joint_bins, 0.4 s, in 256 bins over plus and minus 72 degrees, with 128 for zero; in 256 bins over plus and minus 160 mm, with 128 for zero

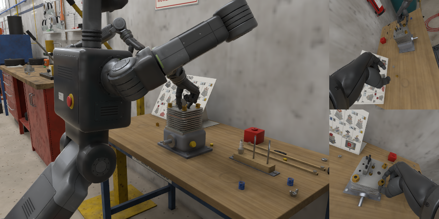R joints 129 31 -117 138 -118 68 -52, 379 -54 969, 3 24 -97, 99 -15 0, 13, tips 15 27 124, 16 67 125, 6 43 69, -10 41 64, -22 40 56. L joints 111 77 -77 96 120 -89 -33, 411 364 1112, 0 0 -100, -50 87 0, 14, tips 16 -27 124, 15 -68 125, 6 -44 74, -10 -41 66, -22 -39 60. Torso joints 251. Base. Camera -352 -892 1233, 58 78 -24, 80 -60 -1

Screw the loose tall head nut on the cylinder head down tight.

137 140 110 117 149 74 47 15 128 132 128 128 125 128 128 128 131 128 127 129 128 127 129 128 128 128 128 128 128 128 36 128 128 128 128 128 128 128 128 128 128 128 128 128 128 128 127 128 128 128
